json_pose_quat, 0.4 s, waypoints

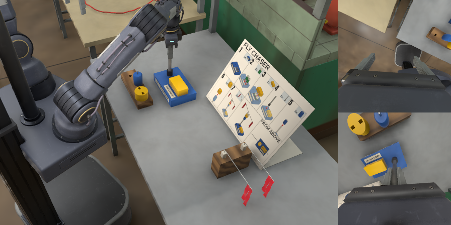R 563 -115 161, 0 0 -100, 61 79 0, 13. L 381 280 292, 0 0 -100, 0 -100 0, 110. Base. Camera -291 -984 1109, 48 49 -73, 72 -69 1
{"right": {"position": [0.563, -0.115, 0.161], "rotation": [0.000, 0.321, 0.947, -0.001], "gripper": 0.013}, "left": {"position": [0.381, 0.280, 0.292], "rotation": [0.000, -1.000, 0.000, 0.001], "gripper": 0.110}, "base": [0.000, 0.000, 0.000]}

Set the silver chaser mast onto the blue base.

{"right": {"position": [0.563, -0.115, 0.158], "rotation": [0.001, 0.686, 0.728, 0.003], "gripper": 0.000}, "left": {"position": [0.381, 0.280, 0.293]}}
